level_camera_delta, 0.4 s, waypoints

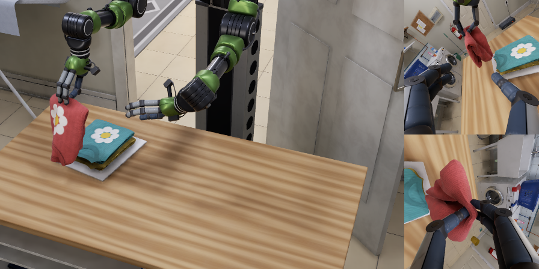R -418 1006 1590, -32 74 -59, -35 -67 -65, 0, tips 0 -9 144, 12 6 147, -12 5 148. L -186 1007 1513, -93 33 16, 36 67 65, 73, tips 0 46 146, 12 -44 146, -12 -44 147. Base. Camera 1293, 1 58 81, 100 -1 0

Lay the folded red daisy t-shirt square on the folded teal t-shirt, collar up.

R522500491500500500500t500531480i500474485m500471483 L500500500500500500501t500500500i500500500m500500500 B503482500
